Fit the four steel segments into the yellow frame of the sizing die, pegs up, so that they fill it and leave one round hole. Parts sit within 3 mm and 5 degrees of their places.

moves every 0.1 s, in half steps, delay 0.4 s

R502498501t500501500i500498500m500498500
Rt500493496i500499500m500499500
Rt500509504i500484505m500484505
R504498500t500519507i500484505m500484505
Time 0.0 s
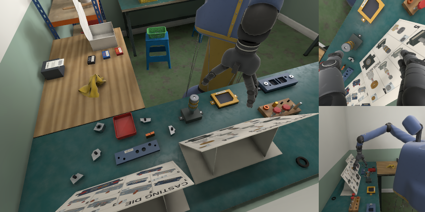C553 R563617356500600500581500442152t500408677i515590678m485590678e493499433

Rt500519507i500484504m500484504
Rt500520506i500484503m500484503
Rt500520505i500484503m500484503
Rt500520504i500484502m500484502
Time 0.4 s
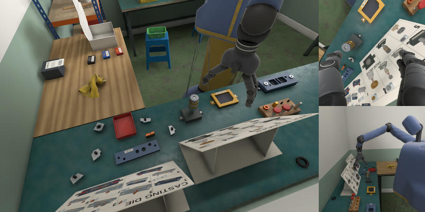C553 R563617356500600500581500442152t500406676i515587679m485587679e493499434

Rt500520502i500484501m500484501
Rt500514501i500484501m500484501
Rt500511500i500484500m500484500
Rt500509499i500484499m500484499
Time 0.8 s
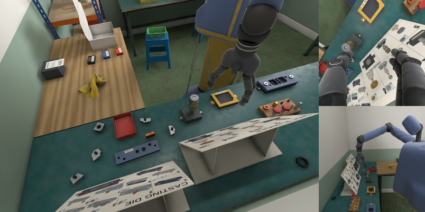C553 R563617356500600500581500442104t500436686i515563685m485563685e493499434

Rt500509499i500484499m500484499
Rt500509498i500484498m500484498
Rt500509498i500487498m500487498
Rt500508498i500491498m500491498
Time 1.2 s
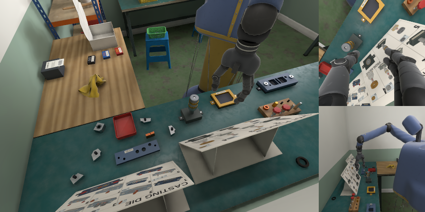C553 R563617356500600500581500442071t500452687i515546686m485546686e493499434

R506496501t500508497i500494497m500494497
Rt500507497i500496498m500496498
Rt500507497i500496498m500496498
Rt500507496i500496497m500496497
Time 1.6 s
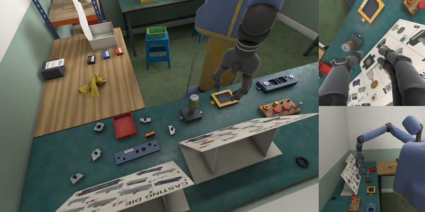C553 R563617356500600500581500442039t500465685i515526684m485526684e493499434

Rt500507496i500496497m500496497
R503494502t500507496i500497498m500497498
R506478501
R506458501
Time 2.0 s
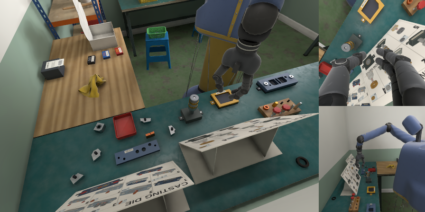C553 R564617356500600500581500442024t500474681i515521681m485521681e493499434

R504444500500498500500e515458517
R504444500e528438522
R504464500500498500500e524456515
R504486500
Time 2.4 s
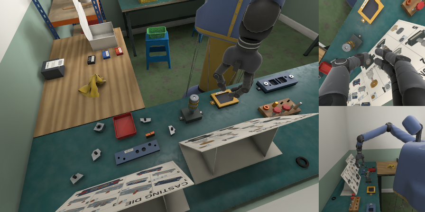C553 R564614356500600500581500442013t500481677i515517678m485517678e493498434

hold
hold
hold
hold
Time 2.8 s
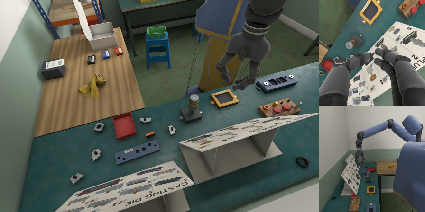C553 R564605356500600500582500443013t500482677i515517678m485517678e497488438

B501498504
B504492514
B508485527
B513477540
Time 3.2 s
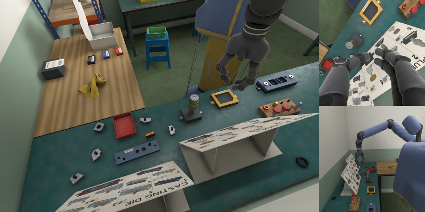C553 R564605356501600500582499443013t500482677i515517678m485517678e497488438

B517471552
B520466563
B522462570
B524459574
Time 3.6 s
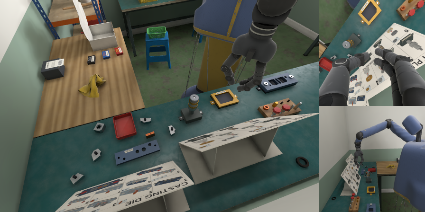C553 R569605354501600500585500447013t500482677i515517678m485517678e497488434

B525458577
B526458578
B524460573
B522463568
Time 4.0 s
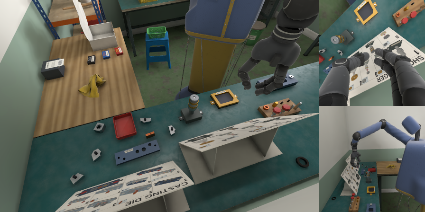C553 R583605349501600500593499464013t500482677i515517678m485517678e498488415

B519467560
B516473550
B511480536
B507487523
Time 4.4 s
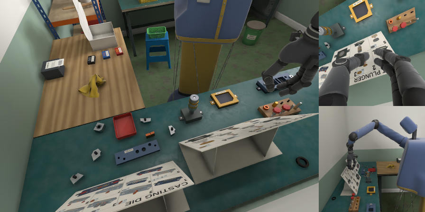C553 R602605346501600500599499485013t500482677i515517678m485517678e505488393

hold
hold
R499498502 B500500500
R479504496500496500500t500499500i500501500m500501500
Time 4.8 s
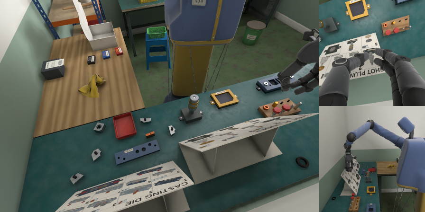C553 R612605347500600500600500498013t500482677i515517678m485517678e512488379

R454510487500492500500
R426516482500488500500
R408520478500484500500e426504498
R401522478500478500500e421502502
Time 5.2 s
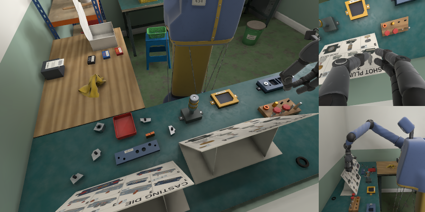C553 R614605347500600500600500500013t500482677i515517678m485517678e512488377

R399522477500476500500e421502505
R398522474499474502500e423504506
R398522474499472502500e426506508
R398522474500472500500e427506511
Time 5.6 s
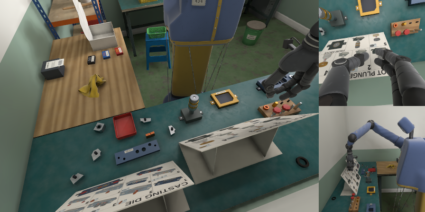C553 R597609343501600500600499510014t500481677i515518679m485518679e500489376

R397522476502470501500
R397520476499468502500
R400520475499468502500e436506516
R398522474499466502500e436504519
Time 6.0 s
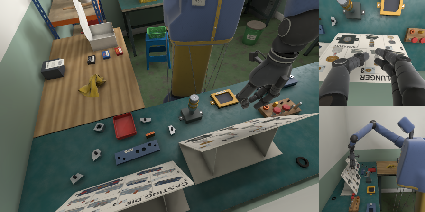C553 R575615337501600500596499529014t500481677i515518679m485518679e483489378

R397522476499464502500e439506518
R396522475499464502500e436514516
R397522476499464502500e425536510
R398522474500462500500e416558506
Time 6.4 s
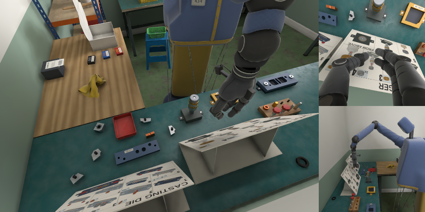C553 R553620331501600501586499551014t500481677i515518679m485518679e467489382

R398524474500462500500e418560507
R397522476499462502500e429544515
R397522476498462503500e432548514
R402520476499462502500e441544515
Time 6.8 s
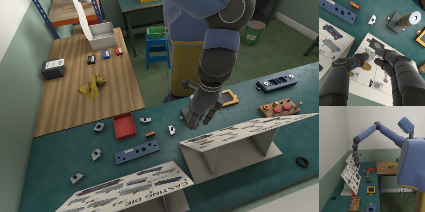C553 R530625326500600500569500572015t500481677i515518679m485518679e452492386

R400522475499462502500e451530519
R398520474499462502500e447534521
R397520476499462502500e446544518
R397522476499464502500
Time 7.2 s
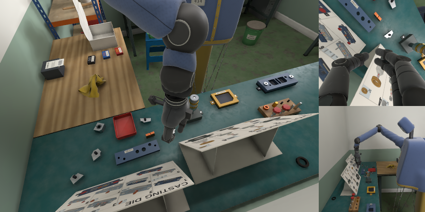C553 R508630320500600500547499588015t500481677i515518679m485518679e436503389

R398522474499464502500
R400522475499464502500e460540515
R399522477499466502500e460544515
R397522476499466502500
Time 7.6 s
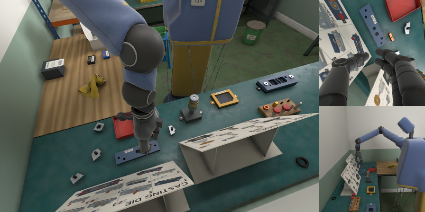C553 R486636314500600501520499598015t500481677i515518679m485518679e424510394

R397520473499466502500e472534511
R398520474499468502500e471544508
R399522477499470502500e478538505
R397524476499472502500
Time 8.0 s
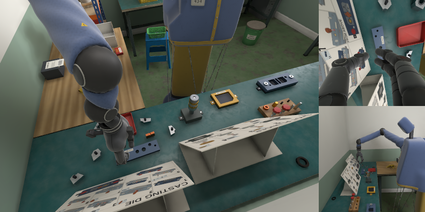C553 R464641308500600501495499600015t500481677i515518679m485518679e415517398

R398524474497474501500e484544499
R400526475497476501500
R402534476499478502500
R409542476499480502500e503544483
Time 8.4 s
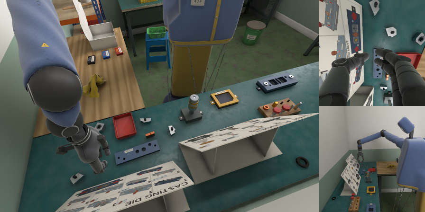C553 R442646303500600501471499596015t500481677i515518679m485518679e409523400

R420550481499482502500e499564483
R448554489e501560484
R476550497497496501500e504540486
R497528501e505524489
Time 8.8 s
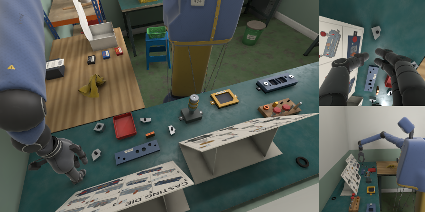C553 R420654297500600501455499589015t500481677i515518679m485518679e407530400

hold
R503494502499500502500
hold
hold
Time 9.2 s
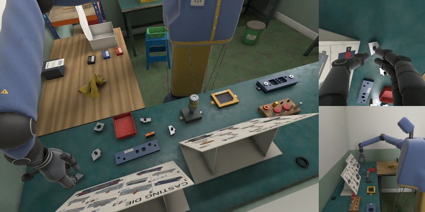C553 R410665294501600501449500586015t500481677i515518679m485518679e407540398

hold
hold
R503496502
R503494502
R503494502
